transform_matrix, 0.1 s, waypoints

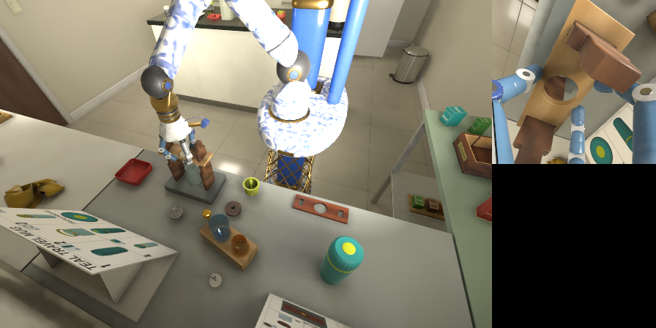R 410 -257 181, -1 0 -100, 100 0 -1, 58, tips 0 -48 147, 24 21 144, -24 21 144. Base. Camera 799 148 679, -62 -29 -73, -37 93 -5
matrix: 0.002 1.000 -0.009 0.410 1.000 -0.002 -0.005 -0.257 -0.005 -0.009 -1.000 0.181; gripper: 0.058; thumb: 0.000 -0.048 0.147; index: 0.024 0.021 0.144; middle: -0.024 0.021 0.144
base: 0.000 0.000 0.000

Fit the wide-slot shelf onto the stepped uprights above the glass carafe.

matrix: 0.000 1.000 -0.004 0.410 1.000 0.000 -0.005 -0.257 -0.005 -0.004 -1.000 0.161; gripper: 0.043; thumb: 0.000 -0.028 0.144; index: 0.022 0.008 0.142; middle: -0.022 0.009 0.142
